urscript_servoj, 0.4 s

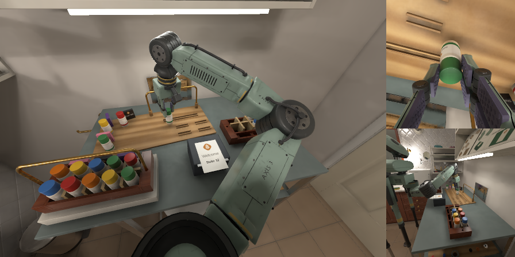R joints 55 104 -64 107 104 -96 31, 708 35 102, 24 12 -96, -45 89 0, 28. Torso joints 618. Base. Head -8 43. Camera 238 -11 420, 72 -10 -68, -13 -99 0
servoj([0.9600, 1.8222, -1.1243, 1.8668, 1.8168, -1.6785, 0.5343])
rq_move(195)
set_torso([0.618])
set_base([0.000, 0.000, 0.0000])
set_head([-0.1345, 0.7517])

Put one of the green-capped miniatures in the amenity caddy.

servoj([1.1531, 1.8018, -1.0563, 1.8591, 1.9041, -1.7307, 0.2359])
rq_move(204)
set_base([0.000, 0.000, -0.0001])
